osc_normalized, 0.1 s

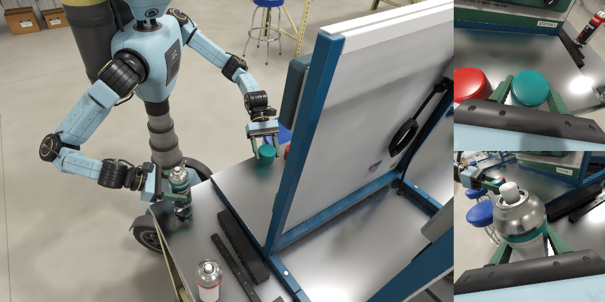R 277 -426 85, 82 34 -46, 38 -93 0, 65. L 517 -207 82, 37 -74 -56, -90 -44 0, 64. Camera 529 -920 793, -15 69 -71, 97 24 2

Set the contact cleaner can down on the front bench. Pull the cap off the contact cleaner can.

[-0.004, 0.001, -0.034, -0.005, 0.000, -0.008, 0.00, 0.001, 0.003, -0.043, 0.000, 0.000, 0.000, 0.01]
